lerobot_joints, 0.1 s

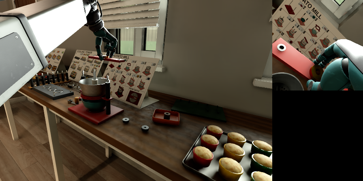R joints -27 114 231 -18 -80 28, 743 308 270, 1 1 -100, 100 -5 1, 32, tips 15 23 122, 23 70 123, 7 70 123, -8 29 71, -16 29 63. Torso joints 545. Base. Camera 229 -182 331, 81 49 -30, 53 -85 4
{"j1.pos": -27.1, "j2.pos": 113.7, "j3.pos": 231.4, "j4.pos": -17.7, "j5.pos": -80.5, "j6.pos": 28.0, "grip.pos": 34, "thumb_x.pos": 15.4, "thumb_y.pos": 22.7, "thumb_z.pos": 122.1, "index_x.pos": 23.5, "index_y.pos": 69.8, "index_z.pos": 122.8, "middle_x.pos": 7.0, "middle_y.pos": 69.8, "middle_z.pos": 123.1, "ring_x.pos": -7.7, "ring_y.pos": 29.0, "ring_z.pos": 70.8, "little_x.pos": -16.2, "little_y.pos": 28.9, "little_z.pos": 62.5, "t1.pos": 544.6, "forward.pos": 0.0, "left.pos": 0.0, "turn_left.pos": 0.0}

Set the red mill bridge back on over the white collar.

{"j1.pos": -30.4, "j2.pos": 114.4, "j3.pos": 210.0, "j4.pos": -19.2, "j5.pos": -82.4, "j6.pos": 30.7, "grip.pos": 18, "thumb_x.pos": 18.5, "thumb_y.pos": 52.0, "thumb_z.pos": 111.2, "index_x.pos": 21.6, "index_y.pos": 53.4, "index_z.pos": 119.0, "middle_x.pos": 6.0, "middle_y.pos": 53.4, "middle_z.pos": 117.1, "ring_x.pos": -8.0, "ring_y.pos": 29.2, "ring_z.pos": 69.7, "little_x.pos": -15.5, "little_y.pos": 29.1, "little_z.pos": 63.9, "t1.pos": 544.6, "forward.pos": -0.2, "left.pos": 0.1, "turn_left.pos": 0.0}
